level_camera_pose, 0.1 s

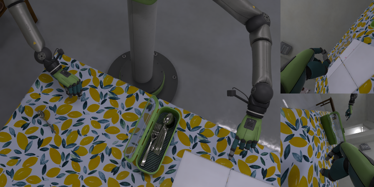R -298 1240 533, 5 82 -57, 95 -21 -23, 13, tips 15 27 125, 15 67 125, 6 43 75, -10 40 66, -21 39 59. L 367 1117 269, 3 90 -44, 51 36 78, 0, tips 32 -78 94, 28 -110 121, 5 -41 64, -10 -38 59, -22 -37 54. Camera 2081, 0 92 40, 100 0 0
R425810383505582443595479477013t500500500i500500500m500500500r500500500l500500500 L592779317503590456551536578000t500500500i500500500m500500500r500500500l500500500

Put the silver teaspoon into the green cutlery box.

R412811381504580440598486488013i500501500l500500501 Li501500500r500501500
